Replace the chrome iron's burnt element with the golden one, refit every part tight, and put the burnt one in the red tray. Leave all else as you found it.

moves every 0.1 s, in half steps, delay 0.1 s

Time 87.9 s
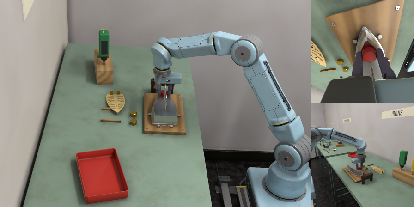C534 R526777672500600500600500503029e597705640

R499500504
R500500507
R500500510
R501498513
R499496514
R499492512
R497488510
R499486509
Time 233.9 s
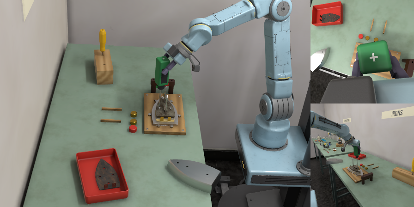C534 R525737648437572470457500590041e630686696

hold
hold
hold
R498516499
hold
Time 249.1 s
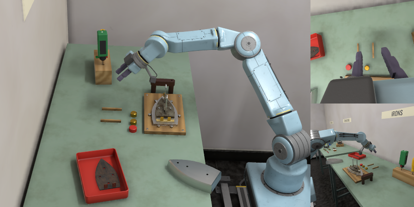C534 R484750654430571488483500599040e601713664

hold
hold
hold
hold
R525504476508504496509
R551510453517510493500
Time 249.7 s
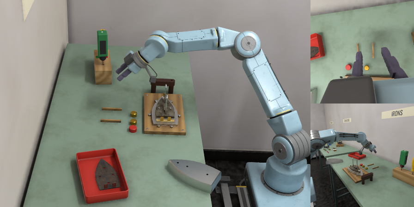C534 R484750655430571488483500599040e601713664

R571510433524512490500
R578516426528514488500
R586516419533514489500
R587514417534514487500
R583514422534512487500e541460399
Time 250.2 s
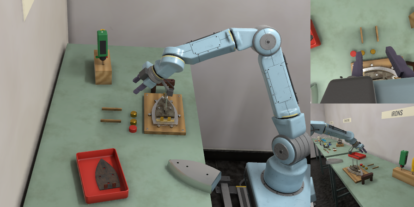C534 R503754636436576513494478597049e613693638

R583514422534510490500
R584514420536510491500
R582512416537508490500
R582512416537508492500
R583512419537506492500
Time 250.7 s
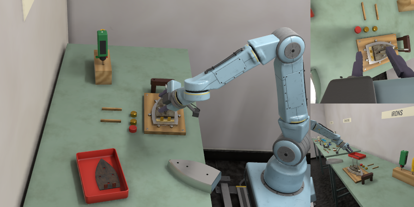C534 R526757615446572544500448585049e624685614

R582512416539504494500
R580512417539504494500
R578510416538504495500
R577510417538502495500
R573510422537500497500
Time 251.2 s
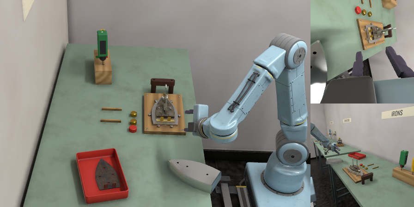C534 R549760593451553569501421561049e621686604

R571510425534500497500
R567512427534500497500
R562518431533498499500e448534425
R559524434533498499500e455538418
R556536439533498499500
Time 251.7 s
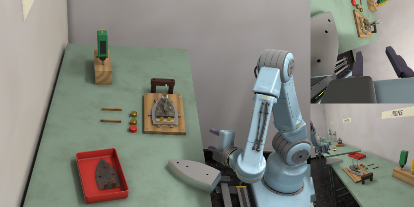C534 R568763573451529582500405533049e609692588

R556548436534496500500
R549564446532496501500
R538584461526496501500e485574381
R521596481517498500500e485576398
R506588499508498499500e479566430
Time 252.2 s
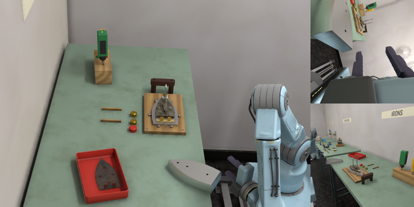C534 R582781558447501585500400502049e602712552

R492564514e476546465
R488536521
R489514519
R493504510
hold
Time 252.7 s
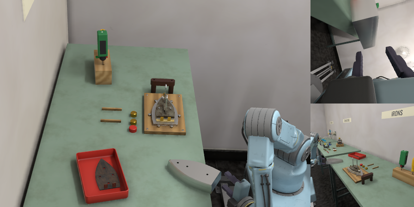C534 R581793562447500585500400500049e597718548

hold
R489502515500502500500
R481504530
R475502539
R476498540
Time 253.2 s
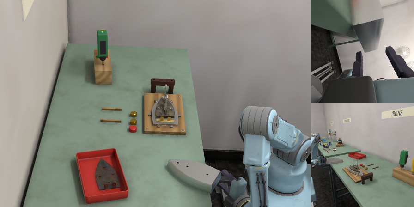C534 R578794566448500585500400500049e594718552

R478498538
R481498533
R486496522
R493494513
R496494505
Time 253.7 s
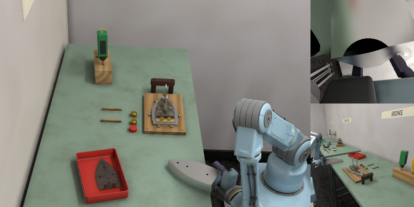C534 R572793575448500585500400500049e591716557

hold
R500500500
R500500500498500499460
R500500500500500500460
R500500500500500500460
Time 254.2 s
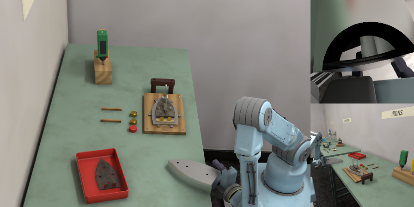C534 R572793575448500585500400500047e591715557

R500500500500500500464
R500500500
hold
hold
hold
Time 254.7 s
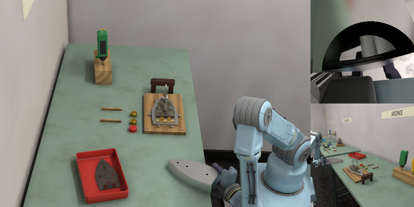C534 R572793575448500585500400500033e591715557

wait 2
R499480509
R495458521
R492440549499502502500
R488428568499504502500e536436577
R487412569500512503500
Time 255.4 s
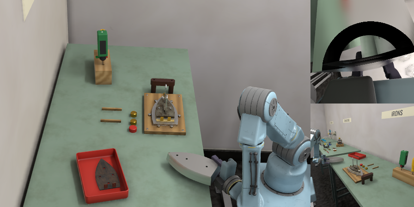C534 R571785580448501585499400500033e596708564

R488402558502522501500
R490396545502532501500
R491394540500540503500
R483406552500544503500
R473426569502546501500
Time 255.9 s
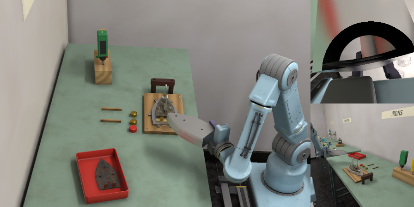C534 R568758596470501596499400501033e613691583

R461454585503544500500
R457478595502542501500
R453494599502540501500
R450500600502538501500e435524525
R452502598502538501500e429530527
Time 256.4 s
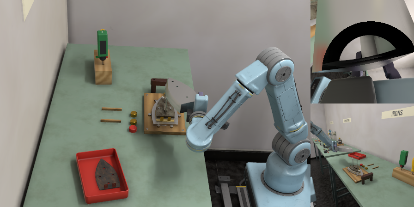C534 R557747619512501599500400501033e608692590

R452506598502538501500
R458524586502532501500
R464544570502526501500
R478564541503516500500
R493574513
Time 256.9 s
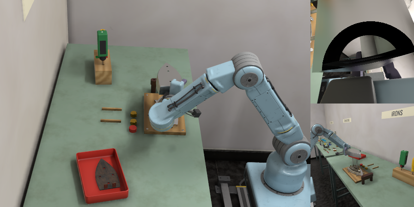C534 R545752643544501590500400501033e588702597

R498560499
R501536498
R500516500
hold
hold
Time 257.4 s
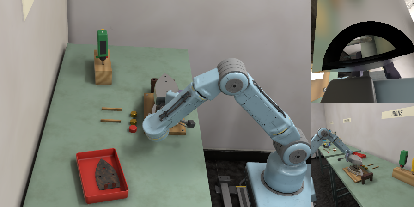C534 R544765645546500589500400500033e579708599

hold
R501502496500500503500
R502506494e499500509
R501506496499500502500e497502508
R500506500
R500506500
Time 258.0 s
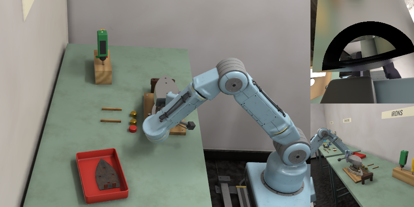C534 R544766644546501589501400501033e579709600

R500508500
R500508500
R500508500
R500510497
R501506498
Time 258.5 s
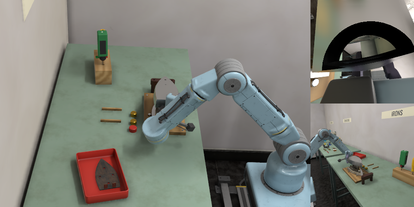C534 R544768645546502589501400501033e578710600

R501504498502500501500
hold
hold
R498498499
R498502499
R500520497497500500500
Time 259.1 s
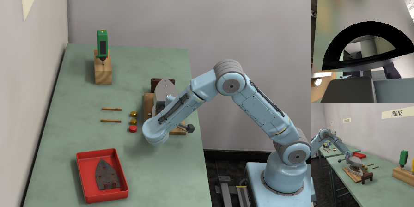C534 R544769644547502588501400501033e578710600

R498540496494500498500
R498546496491500499500
R501540496492500501500
R501530496490500500500
R499520494488500499500
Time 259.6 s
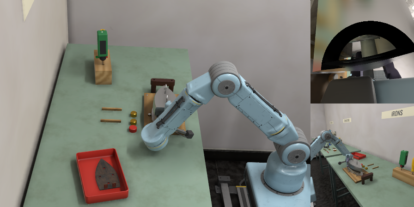C534 R544779644547508588500400508033e573714604

R499508494492500501500
R500500497
hold
hold
R500500497500498500528
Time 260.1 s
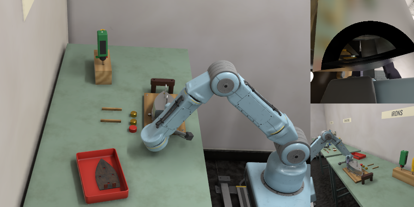C534 R544781643548512587500401514033e574714605

hold
hold
R500498500
hold
hold
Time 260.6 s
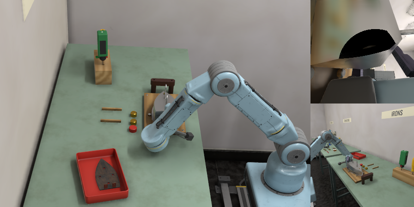C534 R544781643547512588500401514062e574714604

R495502496495502506500
R488508489487502518500e507492525
R483508483481502523500
R484504478475502521500
R488504476474500516500
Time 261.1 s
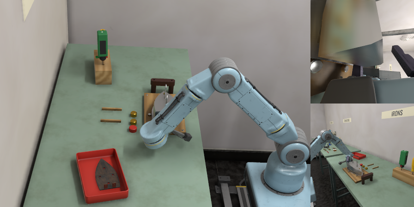C534 R542782640546527585513404524062e576711610

R490504480475500514500
R490506483479500512500
R492504484483500510500
R492502484489500505500
R492500484494500501500
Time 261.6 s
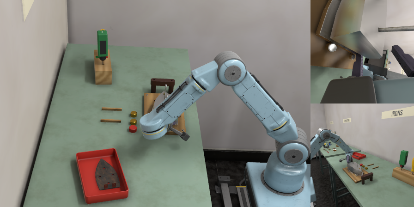C534 R539784636541547578523412542062e579708613

R490496483499500502500
R490492480
R486484475500500500500
R484474471
R488476476
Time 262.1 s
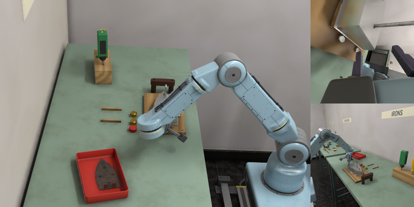C534 R536781629541550576523413544062e579709609

R494488488
hold
hold
hold
R494468491
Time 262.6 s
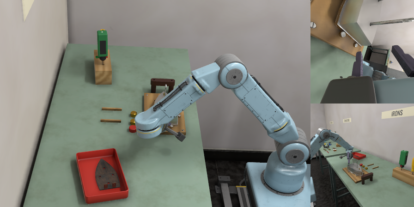C534 R534778627541550576523413544062e579708608

R487440483499502502476
R474448484487516508500e504498501
R460474494476530517500
R455500505469538522500
R454514506469542527500
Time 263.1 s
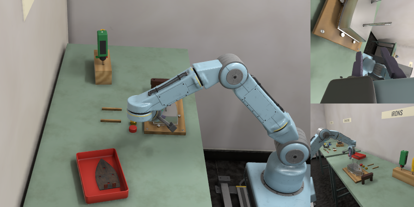C534 R528769624547563563538422550038e579708608

R450524511469542529500
R450524511471542533500
R449522510474544536500
R446522510478544538500
R445522512481542540500
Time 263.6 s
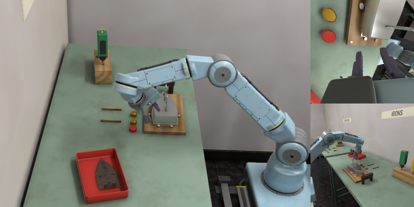C534 R514774627541588523577453543038e573715621

R445522512484544543500
R445520512487542542500e511504547
R443522514490542542500e513500544
R452528512493536537500e512498531
R465534507497526528500e508498520
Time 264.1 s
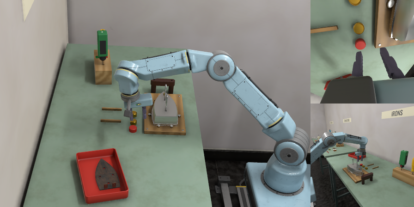C534 R499780630509600501599491511038e574718633

R483524503499514514500
hold
hold
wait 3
R500500503
R500502503
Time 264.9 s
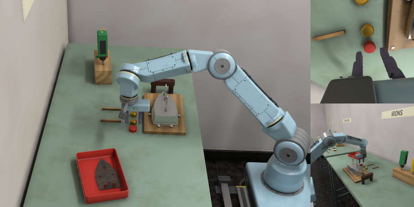C534 R495784631500600500600500502038e575717635

hold
hold
hold
R501520496
R504538491
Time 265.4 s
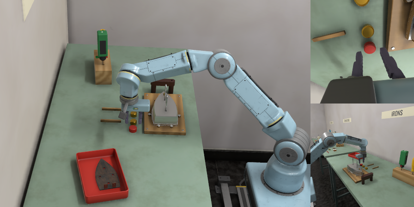C534 R495785631500600500600500502038e575718636

R506538492
R505526496
R503514500
hold
hold
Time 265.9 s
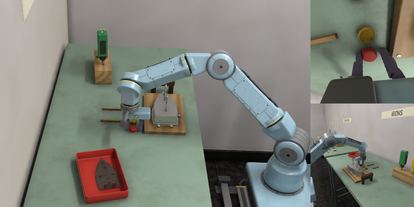C534 R496792630500600500600500502038e575718636

R500500500500500500462
hold
hold
hold
hold
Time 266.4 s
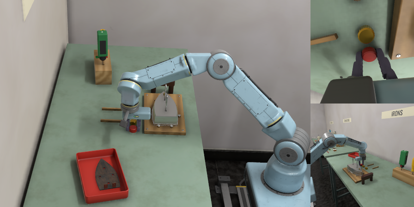C534 R496792630500600500600500502029e575718636

hold
hold
hold
R500464500
R500424500
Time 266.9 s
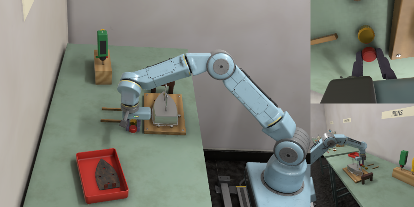C534 R496791630500600500600500502029e575718636

R500394500
R502388504e515480486
R516390522e522478496
R532402545e534472507
R550436571
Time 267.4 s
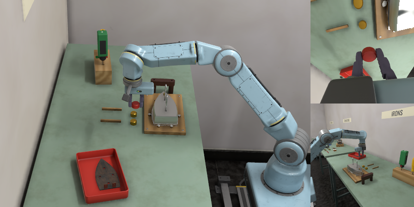C534 R499762633500600500600500503029e580712633

R565472591
R572492601
R571498600
R572500599
R570508595
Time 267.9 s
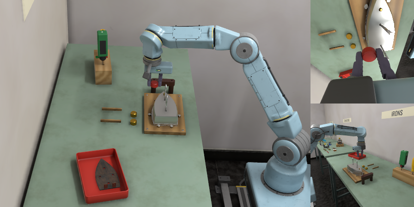C534 R517756658500600500600500503029e595703641

R553536570e537494531
R530566541e519504528
R512562518e504506518
R502540504500498500500e499504509
R500522500e498504506
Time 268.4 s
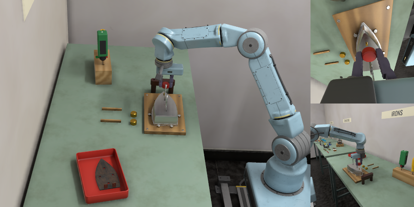C534 R526768672500600500600500503029e603702648

hold
hold
hold
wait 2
R498512499
R497524498
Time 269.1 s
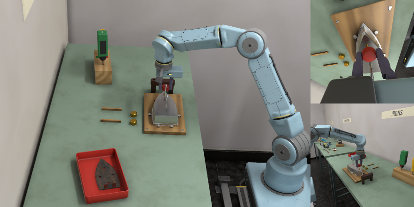C534 R526770672500600500600500504029e603702649

R496526499
R498518499
R500514500
R500512500
hold
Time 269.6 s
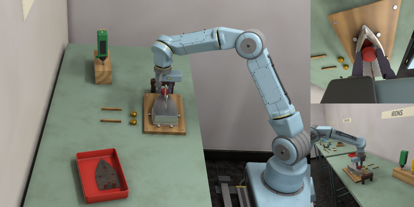C534 R526775672500600500600500504029e602703650

hold
hold
hold
R498508499
R498514499
R501516498
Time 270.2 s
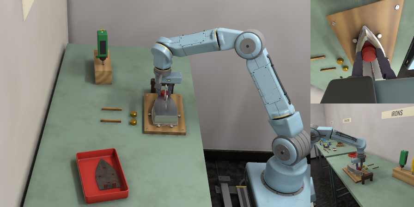C534 R526776672500600500600500504029e601704650

R501522498
R500528500
R498534499
R500534497
hold
hold
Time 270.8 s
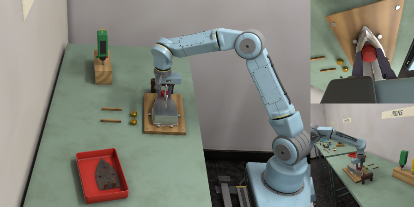C534 R526777672500600501600500503029e601704650

R500520497
R500510497
R500502497
R500498497
R500496497
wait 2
R500498497
R500500497500500500510
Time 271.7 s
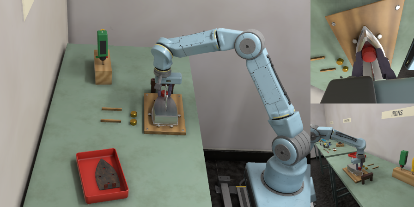C534 R526777672500600500600500503029e601704650

R500500497500500500509
hold
hold
hold
hold
R498470506500492500500
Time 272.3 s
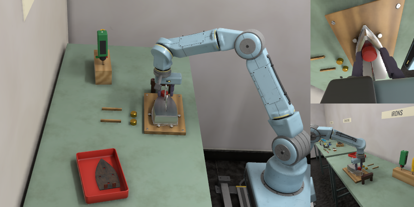C534 R526777671500600500600500504038e601703650

R498444513500478500497
R503454527498450499500e509504519
R505482541498424499500e507514535
R507496549500414500500e506518536
R506494546500412500500e505518533
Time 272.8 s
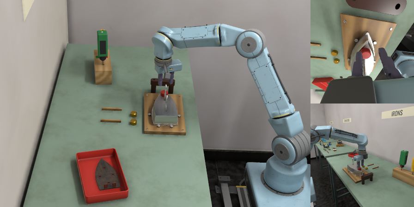C534 R526768680500600500585500553035e603705655

R506494546501412498500e508520540
R507496545501414498500e508522540
R509496546498414499500
R507502542498420499500
R506518536500434500500
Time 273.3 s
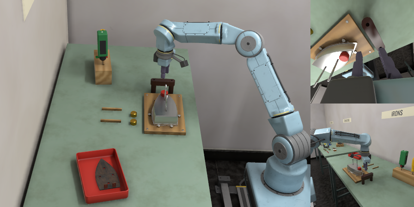C534 R528767692501600500521500598035e605711664

R502524524500450500500
R501516513500476500500
hold
hold
R500528500500500500500
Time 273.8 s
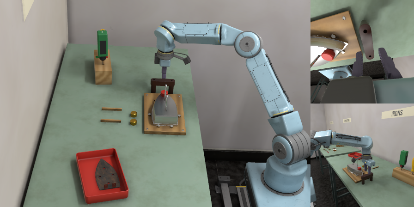C534 R529770696500600500498500600035e605713667

R500554500
R498556503499498502500
R498538503
R500520503
hold
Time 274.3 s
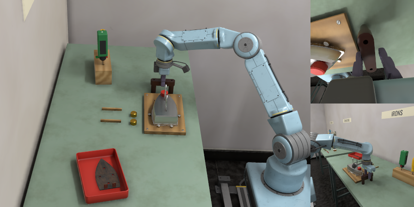C534 R528781696500600500497500600035e605716670

hold
R499500502500500500465
hold
R500500500
hold
